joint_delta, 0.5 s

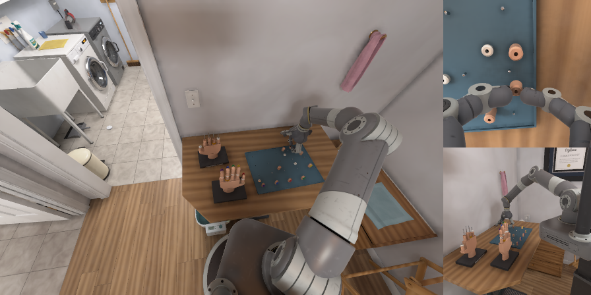R joints 18 64 26 72 -46 58 -24, 740 -27 43, 3 1 -100, 91 40 3, 8, tips 0 -18 157, 30 113 166, 0 14 159, -30 113 166. Torso joints 859. Base. Head 20 54. Camera 9 181 879, 55 20 -81, 34 -94 0

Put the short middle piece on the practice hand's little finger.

R469404523604504500581492t500502499i500490506m500497498r500498501 B500500500
